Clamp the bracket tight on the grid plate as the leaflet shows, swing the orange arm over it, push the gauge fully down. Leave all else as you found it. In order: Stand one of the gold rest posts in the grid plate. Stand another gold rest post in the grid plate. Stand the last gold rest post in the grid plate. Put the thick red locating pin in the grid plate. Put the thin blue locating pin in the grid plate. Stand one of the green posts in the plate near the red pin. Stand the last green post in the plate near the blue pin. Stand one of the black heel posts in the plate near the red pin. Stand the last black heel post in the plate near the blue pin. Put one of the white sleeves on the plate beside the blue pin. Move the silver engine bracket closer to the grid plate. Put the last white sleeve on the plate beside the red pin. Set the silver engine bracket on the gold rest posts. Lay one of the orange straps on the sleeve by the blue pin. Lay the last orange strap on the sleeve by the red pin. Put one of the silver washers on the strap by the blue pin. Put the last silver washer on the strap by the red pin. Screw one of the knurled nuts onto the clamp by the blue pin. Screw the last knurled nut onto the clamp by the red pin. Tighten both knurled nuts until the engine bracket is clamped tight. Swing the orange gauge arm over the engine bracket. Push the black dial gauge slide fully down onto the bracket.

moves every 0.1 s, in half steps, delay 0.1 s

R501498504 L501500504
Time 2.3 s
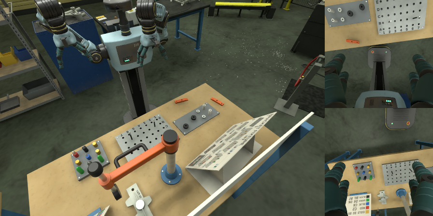C548 R390601423500600500591500541112t519434631i519566631m481566631r481434631e350578480 L479610432500600500409500459112t519566631i519434631m481434631r481566631e490587502

R501494504 L501494504e498498498
R501480504e502482498 L501482504e498484498
R501462504e502464498 L501462504e499468496
R501444504e505450497 L501446504e497458493
R501432504e508442497 L501434504e492458487
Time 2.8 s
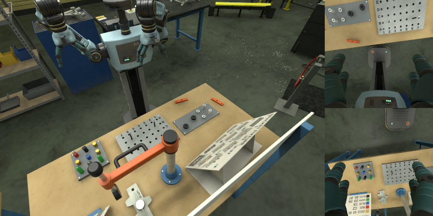C548 R390598423500600500591500541112t519434631i519566631m481566631r481434631e350575480 L479607432500600500409500459112t519566631i519434631m481434631r481566631e489584501

R501436504e507442497 L501436504e493456489
R502440502e505444497 L501440504e497452493
R502446502e501446496 L501446504e500448498
R502452502e496448497 L501452504e503442505
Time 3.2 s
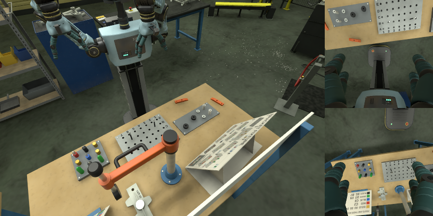C548 R390588423500600500591500541112t519434631i519566631m481566631r481434631e351566480 L479597432500600500409500459112t519566631i519434631m481434631r481566631e489576500

R501468504e494458499 L501468504e507448507
hold
hold
hold
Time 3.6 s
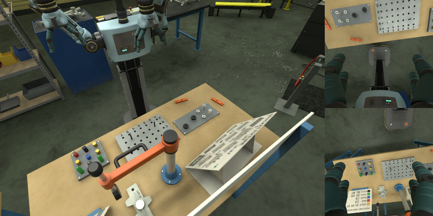C548 R390582423500600500591500541112t519434631i519566631m481566631r481434631e350558480 L479591432500600500409500459112t519566631i519434631m481434631r481566631e490567501

hold
B501499500
B505495502
B513487505
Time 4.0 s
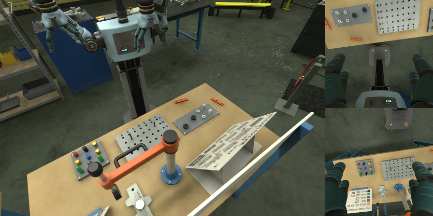C548 R390582423500600500591500541112t519434631i519566631m481566631r481434631e350558480 L479591432500600500409500459112t519566631i519434631m481434631r481566631e490567501

B522478509
B530470512
R494504487 B536464515
B541459517
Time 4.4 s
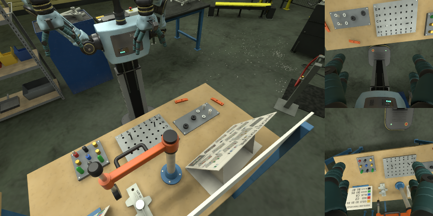C548 R389581413500600500590500543112t519434631i519566631m481566631r481434631e347558467 L478590424500600500410500457112t519566631i519434631m481434631r481566631e486567491

B545455518
B547454518
B546454518
B544457518
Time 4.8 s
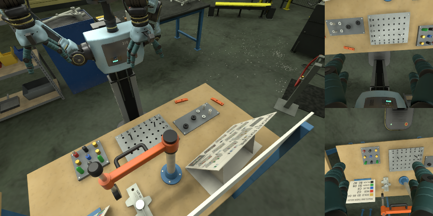C548 R386581384500600500588500548112t519434631i519566631m481566631r481434631e342558438 L474591400500600500412500452112t519566631i519434631m481434631r481566631e480567470

B540460516
B534466514
B527473511
B519481508
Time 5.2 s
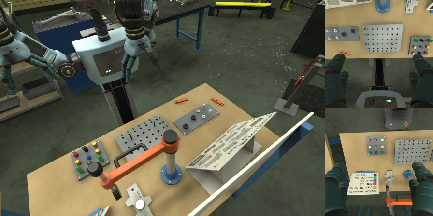C548 R385582359500600501585500552112t519434631i519566631m481566631r481434631e339558412 L472591379500600501415500448112t519566631i519434631m481434631r481566631e475567450

B510489504
hold
hold
hold
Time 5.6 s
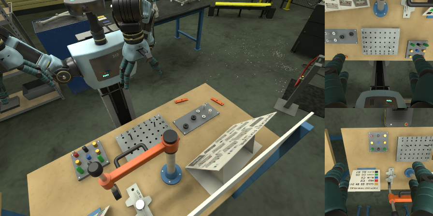C548 R385582352500600500585500553112t519434631i519566631m481566631r481434631e338558404 L472590373500600500415500447112t519566631i519434631m481434631r481566631e474566445

hold
hold
hold
hold
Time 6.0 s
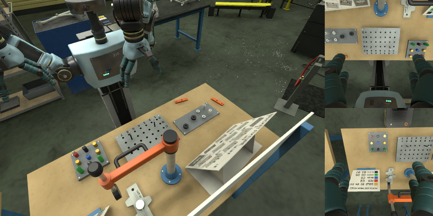C548 R385581353500600500585500553112t519434631i519566631m481566631r481434631e338558403 L472590374500600500415500447112t519566631i519434631m481434631r481566631e473567444

hold
hold
hold
hold
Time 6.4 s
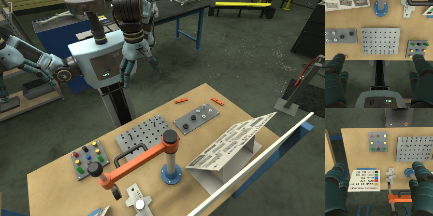C548 R385581353500600500585500553112t519434631i519566631m481566631r481434631e338558404 L472590374500600500415500447112t519566631i519434631m481434631r481566631e473567444

hold
R498502502
R482514495500496502500
R454542481501486506500e475516494
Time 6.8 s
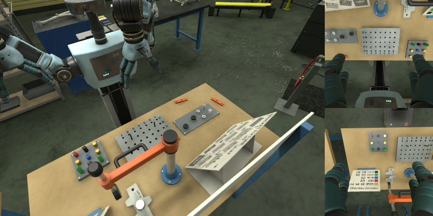C548 R385582352500600500585500553112t519434631i519566631m481566631r481434631e338558404 L472591373500600500415500447112t519566631i519434631m481434631r481566631e473567444

R418580464504474513500e455528492
R385626453510456518500e435546487
R363674456515436520500e418566482
R361720472523414519500e406588479
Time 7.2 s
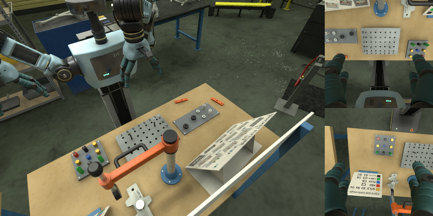C548 R374593347495600502577503564112t519434631i519566631m481566631r481434631e331563402 L472590374500600500415500447112t519566631i519434631m481434631r481566631e473567444

R379756499531394512500e402612476
R421772529534380503500e407638469
R481764550532376490500e423660461
R546734559525382479500e448674450
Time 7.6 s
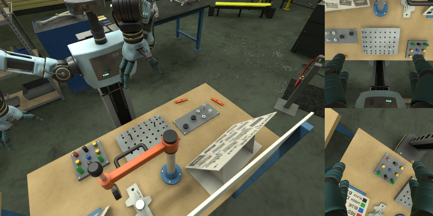C548 R352633344484598512532494595112t519434631i519566631m481566631r481434631e314580399 L472590374500600500415500447112t519566631i519434631m481434631r481566631e473567444

R605694559514390474500e480672439
R647650557504398470500e512662427
R668606556496402471500e537642422
R668572556491408475500e557616425
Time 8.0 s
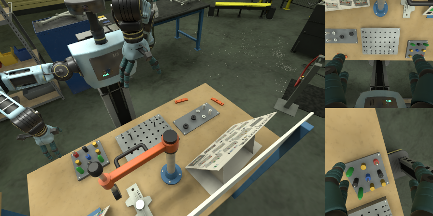C548 R364669353488598514466483593112t519434631i519566631m481566631r481434631e308609389 L472590374500600500415500447112t519566631i519434631m481434631r481566631e473567444

R654544554487418478500e562582434
R626524550484432482500e560552446
R593510540488450486500e546530460
R557504526491468491500
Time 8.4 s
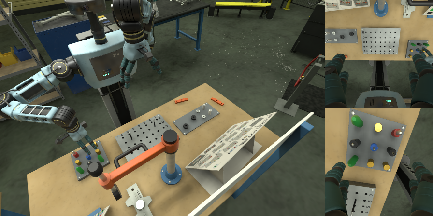C548 R390680362496600504424494565112t519434631i519566631m481566631r481434631e318626378 L472590374500600500415500447112t519566631i519434631m481434631r481566631e473567444

R526500514
hold
hold
hold
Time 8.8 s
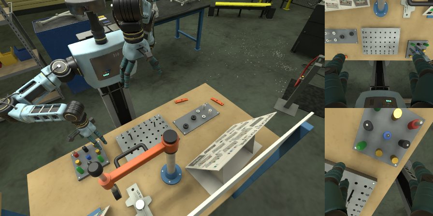C548 R398680365500600500416500554112t519434631i519566631m481566631r481434631e322628375 L472590374500600500415500447112t519566631i519434631m481434631r481566631e473567444

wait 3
R501498504
hold
hold
R499498504
hold
R499498504
hold
R501502504t500508500i500492500m500492500r500508500
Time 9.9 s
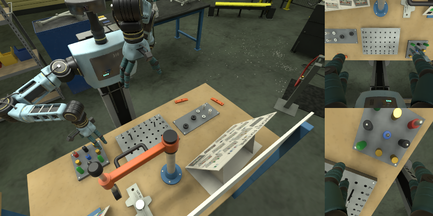C548 R397680365500600500416500554112t519434631i519566631m481566631r481434631e322628375 L472590374500600500415500447112t519566631i519434631m481434631r481566631e473567444

R502514502t500512500i500488500m500488500r500512500
R502526502t500512500i500488500
R500534502t500511500i500489500m500489500r500511500
R499538504t500511500i500489500m500489500r500511500
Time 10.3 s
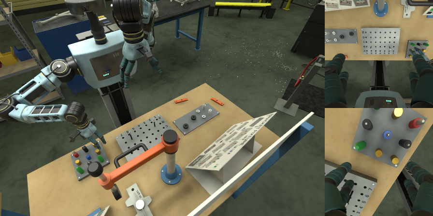C548 R398683365500600500416500554093t519446631i519555631m481555631r481445631e322628375 L472590374500600500415500447112t519566631i519434631m481434631r481566631e473567444

R499542504t500511500i500489500m500489500r500511500
R501548504t500511500i500489500m500489500r500511500
R502552502t500511500i500489500m500489500r500511500
R502552502t500511500i500489500m500489500r500511500
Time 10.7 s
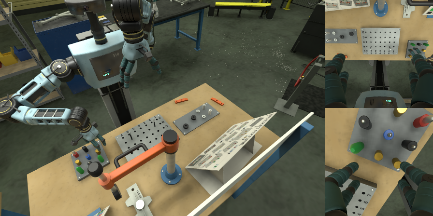C548 R397689365500600500416500554071t519457631i519544631m481545631r481455631e322630375 L472590374500600500415500447112t519566631i519434631m481434631r481566631e473567444

R500548502t500512500i500489500m500489500r500511500
R500542502t500512500i500488500m500488500r500511500
R499538504t500507500i500488500m500488500r500512500
R499536504t500506500i500494500m500494500r500506500
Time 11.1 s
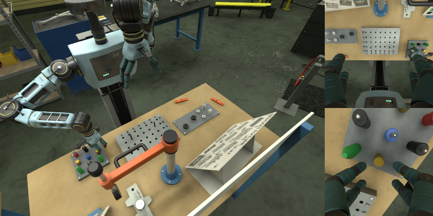C548 R398698365500600500416500554045t519471632i519532632m481533632r481467632e323633375 L472590374500600500415500447112t519566631i519434631m481434631r481566631e473567444

R499530504i500494499m500494499r500506499
R502524502t500505498i500494498m500494498r500506498
R502520502t500501500i500498500m500498500r500502500
R502518502i500498500m500498500r500502500
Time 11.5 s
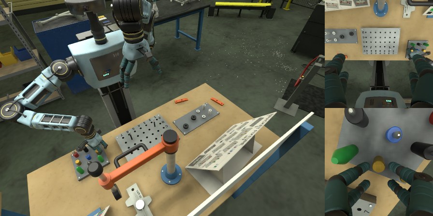C548 R398704365500600500416500554029t519478631i519523631m481523631r481477631e323635376 L472590374500600500415500447112t519566631i519434631m481434631r481566631e473567444

hold
hold
hold
hold
R499500504t500506500i500492500m500492500r500508500 L522510517500492500500
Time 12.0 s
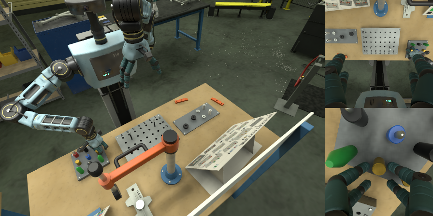C548 R398706365500600500416500554029t519477631i519522631m481523631r481477631e324636376 L472590374500600500415500447112t519566631i519434631m481434631r481566631e473567444

Ri500490500m500490500r500511500 L544520531500484500500e555476540
Rt500506500i500495500m500495500r500507500 L572534547500472500500e588474561
R501498504t500504500i500499500m500495500r500505500 L589542557498466500500e603484569
Rt500506498i500493497m500495498r500505498 L600548565498462500500e605496571
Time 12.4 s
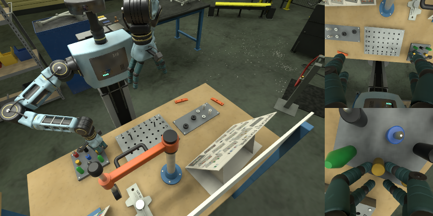C548 R397706365500600500416500554020t519482632i519517632m481515631r481485631e324635376 L480595378500600501422500438112t519566631i519434631m481434631r481566631e481564450

Rt500513494i500480491m500483492r500516492 L606550568500460500500e597504572
Rt500519490i500469483m500474485r500526485 L606550568500458500500e593516570
Rt500520490i500467482m500475485r500524485 L608552568500458500500e590526565
Rt500520491m500480488r500520488 L608552568500458500500e584534564
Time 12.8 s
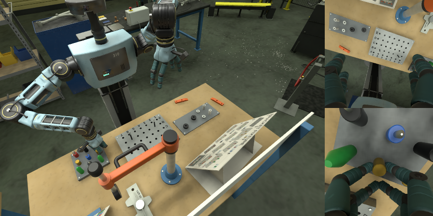C548 R397706365500600500416500554016t519485630i519516631m481505627r481495627e323635376 L498603389500600500438500421112t519566631i519434631m481434631r481566631e498563463

R502496502 L610552568500458500500e578540562
R502488502m500481489 L608552568502458500500e570544558
R500478502 L608554566502458500500e567550556
R500460502 L608554566502458500500e559552555
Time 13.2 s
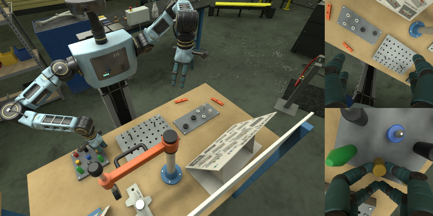C548 R398706365500600500416500554016t519485630i519516631m481505627r481495627e323635376 L516612400499600499460499408112t519566631i519434631m481434631r481566631e512570474

R501444504 L608554566500458498500e551550554
R509426507 L608552568500458498500e547556553
R516414512 L608552568500458498500
R539406522 L608554568502458498500
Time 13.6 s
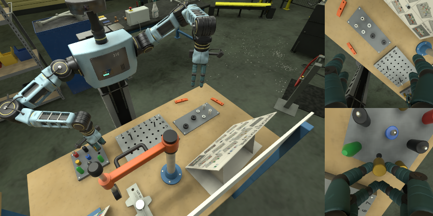C548 R398696366500600500416500554016t519485630i519516631m481505627r481495627e323633376 L534621410499600499484499401112t519566631i519434631m481434631r481566631e522578484

R562408535500496500500 L608554566502458500500e529552538
R588428549500480500500 L608554566502458500500e523550536
R607450558500464500500 L610554566500458498500e522550529
R618474565500458502500 L610554566500458498500e519548525
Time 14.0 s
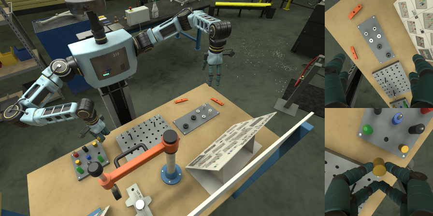C548 R409682371500600500413501549016t519485630i519516631m481505627r481495627e331634370 L553631421499600500508500400112t519566631i519434631m481434631r481566631e527588492

R622486568500460500500e647522460 L610552566500456498500
R623494570500464500500e650506471 L608552568500456498500
R621498570500466498500e645486478 L604550565502458498500e512534500
R621498570500464498500e645478490 L591544557502458498500e509530491
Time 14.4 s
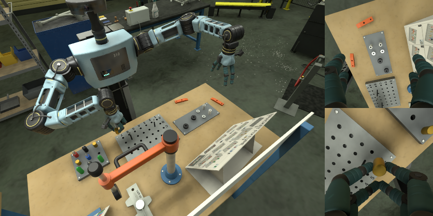C548 R428680381499600500405499530016t519485630i519516631m481505627r481495627e355639363 L569639431499600499530500405112t519566631i519434631m481434631r481566631e530595496

R620502568500462498500e641482506 L576538547500458498500
R618510565500460498500 L561540537500470498500
R612522562500460498500 L548544531
R597546556501472496500 L529546520
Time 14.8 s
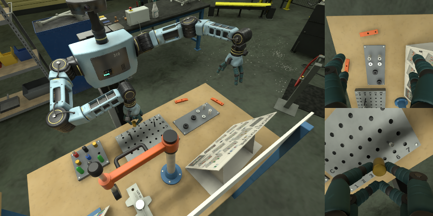C548 R451681394499600500400499506016t519485630i519516631m481505627r481495627e379637363 L585648440499600499553500415112t519566631i519434631m481434631r481566631e531600495

R578568545501484496500t500519492i500467482 L514540512
R554580532 L503526505
R532580519
R513570508 L496502501500500498500
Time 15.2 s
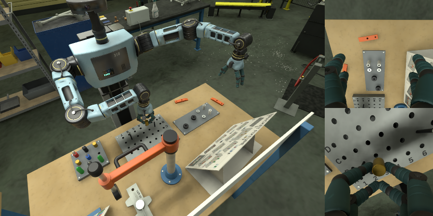C548 R464692401498600500400498496016t519484630i519516631m481505627r481495627e394640370 L589654442499600500553500415112t519566631i519434631m481434631r481566631e532602494

R504556503
R498534502
hold
hold
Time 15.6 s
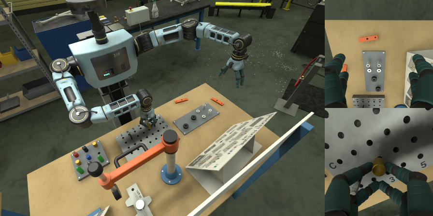C548 R466700402499600500400499496016t519484630i519516631m481505627r481495627e395643372 L588655442500600500553500415112t519566631i519434631m481434631r481566631e532602495

R498500500
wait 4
R494498499 L492496501
L492494501
hold
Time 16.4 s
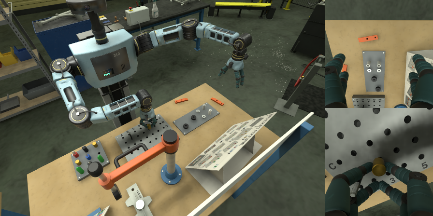C548 R466701402500600500400500496016t519484630i519516631m481505627r481495627e395644372 L588655442500600500553500415112t519566631i519434631m481434631r481566631e532602495

hold
hold
hold
R496500499502500502500
R496502499503500505500
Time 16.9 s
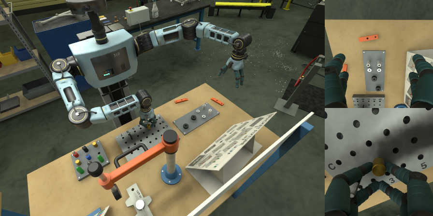C548 R465701402500600500400500496016t519484630i519516631m481505627r481495627e395644372 L588654442500600500553500415112t519566631i519434631m481434631r481566631e532602495

R496504499503500505500 L496498501
R496508501
R498510502
R498512502
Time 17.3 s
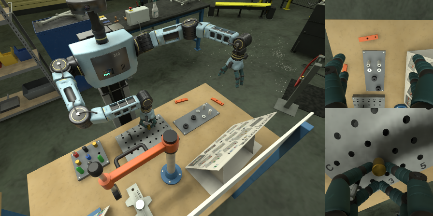C548 R465702401498600502400498496016t519484630i519516631m481505627r481495627e395644372 L588654442500600500553500415112t519566631i519434631m481434631r481566631e532602495

R498512502
R496514501
R496514499
R496512499
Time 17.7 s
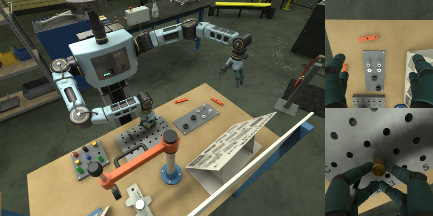C548 R465704402498600502400498496016t519484630i519516631m481505627r481495627e395645373 L588654442500600500553500415112t519566631i519434631m481434631r481566631e532602495

hold
hold
Rt500517494i500472485m500483491r500517491
R498496502t500507497i500487495m500493496r500507496
R496476501t500499500i500501500m500501500r500499500
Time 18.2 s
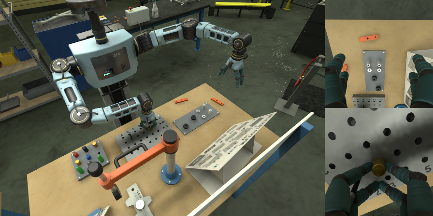C548 R465705401498600502400498496015t519484630i519516631m481505627r481495627e395645373 L588654442500600500553500415112t519566631i519434631m481434631r481566631e532602495

R496452501t500497500i500503500m500503500r500497500
R496418499t500496500i500505500m500504500r500496500
R488398496t500494500i500506500m500510502r500490502
R455412488502500500500t500496500i500504500m500512503r500488503
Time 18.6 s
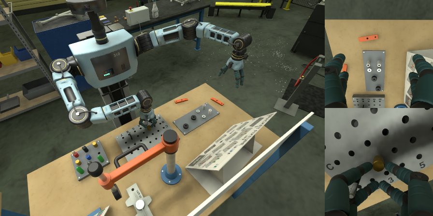C548 R465701402498600502400498496021t519482631i519518631m481508628r481492628e395643372 L588654442500600500553500415112t519566631i519434631m481434631r481566631e532602495

R419438476506500501500t500498500m500511503r500489503
R388468466508500501500m500508502r500492502
R372486462508500501500
R366496459508500501500
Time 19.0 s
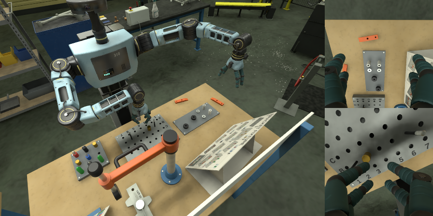C548 R455687398499600504400499496029t519477631i519522631m481519630r481481630e385639366 L588654442500600500553500415112t519566631i519434631m481434631r481566631e532602495

R366500461508500501500
R368500461508500501500m500501500r500499500
R368500461508500503500
R366500461508500503500
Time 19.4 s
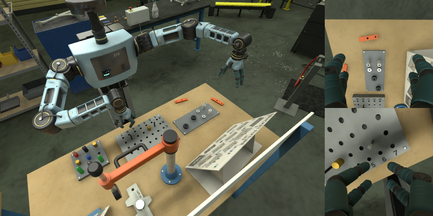C548 R436686392500600508400500496029t519477631i519522631m481522631r481479631e361638362 L588654442500600500553500415112t519566631i519434631m481434631r481566631e532602495

R366502461508500501500
R366502461508500501500
R366500461508500501500
R366502461508500501500
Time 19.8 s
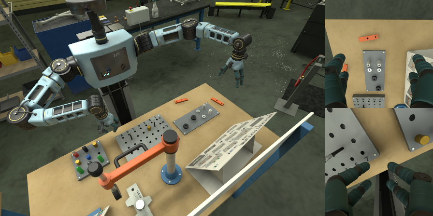C548 R411686385500599512400500496029t519477631i519522631m481522631r481478631e336632367 L588654442500600500553500415112t519566631i519434631m481434631r481566631e532602495

R372510462508500501500
R401538472
R436566481
R469582492502500502500
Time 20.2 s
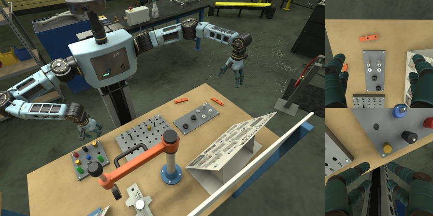C548 R391688379500599517400501496029t519477631i519522631m481522631r481478631e316623380 L588654442500600500553500415112t519566631i519434631m481434631r481566631e532602495

R486580496
R494568499
R496552501
R497530504
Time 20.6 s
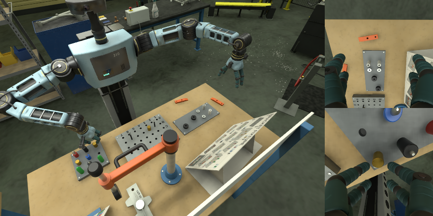C548 R387702377499598518400500496029t519477631i519522631m481522631r481478631e315625380 L588654442500600500553500415112t519566631i519434631m481434631r481566631e532602495

hold
hold
hold
hold
